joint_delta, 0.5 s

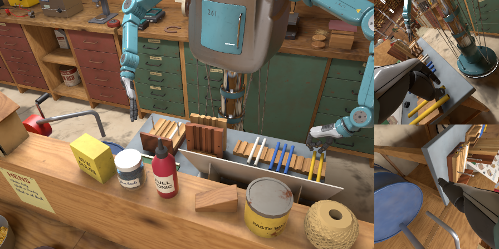R joints 29 57 -68 92 15 -17 -33, 473 -320 73, 73 -33 -60, 17 94 -31, 28, tips 55 104 74, 27 143 97, 4 150 106. L joints 38 78 -97 71 158 -48 -136, 226 483 40, 0 -1 -100, -20 98 -1, 5, tips 15 -33 124, 16 -62 125, 6 -43 74. Torso joints 504. Base. Camera 1099 591 835, -59 -49 -64, -59 80 -6

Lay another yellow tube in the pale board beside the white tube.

R500500500500500500500499t500500500i500500500m500503496 L484476505466511494481495t500496500i500507500m500500500 B500500500
